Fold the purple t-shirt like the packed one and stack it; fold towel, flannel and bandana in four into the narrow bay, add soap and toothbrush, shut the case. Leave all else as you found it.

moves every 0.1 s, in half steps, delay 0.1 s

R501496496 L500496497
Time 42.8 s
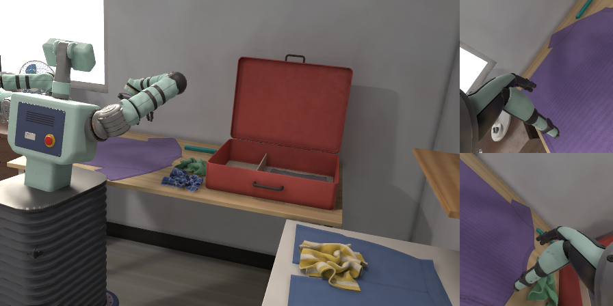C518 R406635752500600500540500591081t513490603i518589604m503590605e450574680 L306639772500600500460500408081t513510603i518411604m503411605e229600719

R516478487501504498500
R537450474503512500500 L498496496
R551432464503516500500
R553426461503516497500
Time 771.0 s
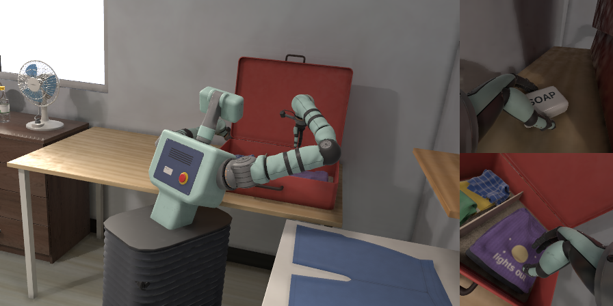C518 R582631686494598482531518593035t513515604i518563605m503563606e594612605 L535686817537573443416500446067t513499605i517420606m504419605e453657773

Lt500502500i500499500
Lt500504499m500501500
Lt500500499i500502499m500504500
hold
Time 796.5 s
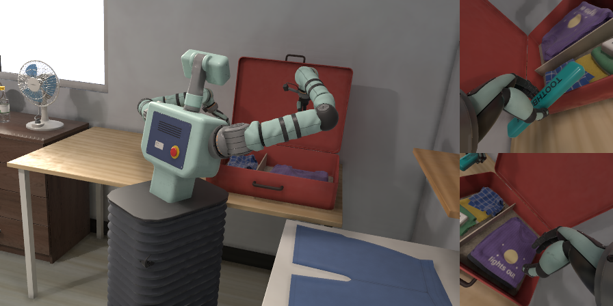C518 R582603686495598483531518593035t513515604i518563605m503563606e586580602 L502645770500600500401500489025t513478604i518441605m503440605e406620760

L561498457500532500500
L563496459500532500500
L563498459500532497500
L559502460500528497500e572528500
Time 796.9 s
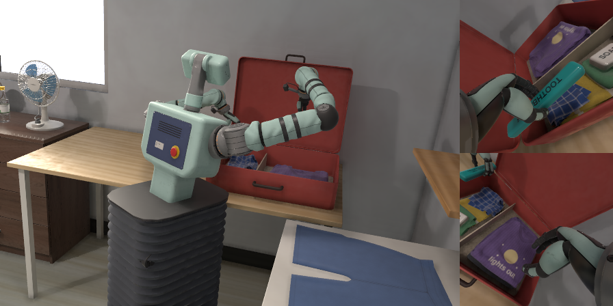C518 R582603686494598483531518593035t513515604i518563605m503563606e586580602 L516646761499600500401499513025t513478604i518441605m503440605e422624763

L544526472500516500500
L534550484500506500500
L529562490
L525562492
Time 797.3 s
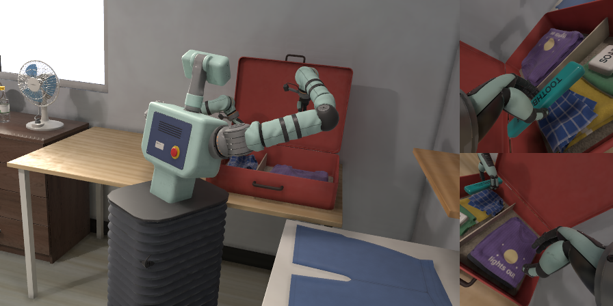C518 R582603686494598483531518593035t513515604i518563605m503563606e586580602 L526654756499600500403499524025t513478604i518441605m503440605e434631763

L514554493
L503544497
L498540499
L498536499
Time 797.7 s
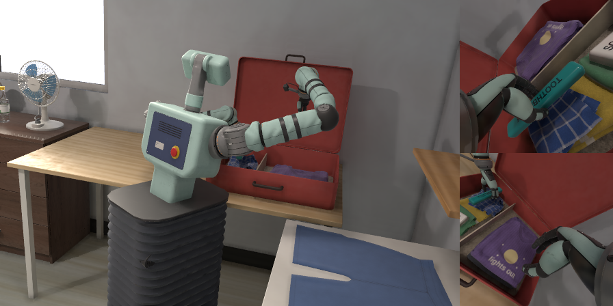C518 R582603686494598483531518593035t513515604i518563605m503563606e586580602 L529666755499600500403499524025t513478604i518441605m503440605e436638760

L498520499
L498504499
hold
hold
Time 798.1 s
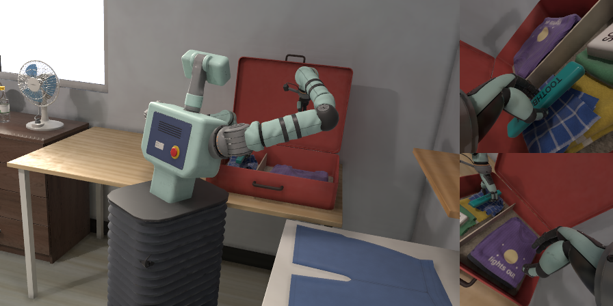C518 R582603686494598483531518593035t513515604i518563605m503563606e586580602 L529670755500600500403500524025t513478604i518441605m503440605e436641759

hold
hold
L497496500
L497498500
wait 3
L498498499
L498504499
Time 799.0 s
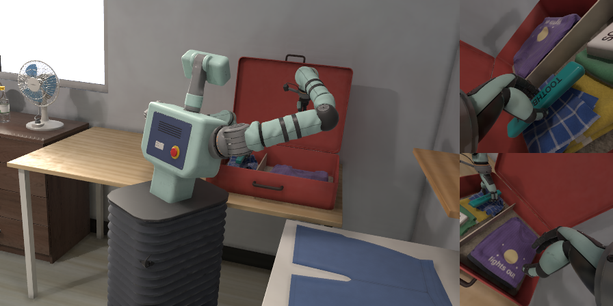C518 R582603686494598483531518593035t513515604i518563605m503563606e586580602 L529670755500600500403500524025t513478604i518441605m503440605e436641759

L498508499
L498508499
L498506499
L498506499501500498500
